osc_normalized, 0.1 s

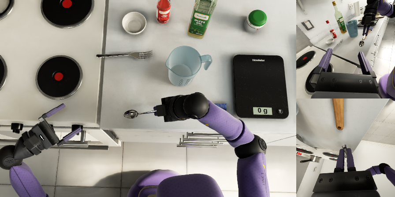R 376 62 63, 10 51 -85, -96 -16 -21, 6. L 328 309 144, 61 -79 -7, -74 -53 -42, 68. Camera 187 84 915, 26 1 -97, 3 -100 0

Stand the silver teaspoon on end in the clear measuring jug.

[0.093, -0.068, 0.110, -0.063, -0.157, 0.073, 1.00, 0.000, 0.000, 0.000, 0.000, 0.000, 0.000, -1.00]
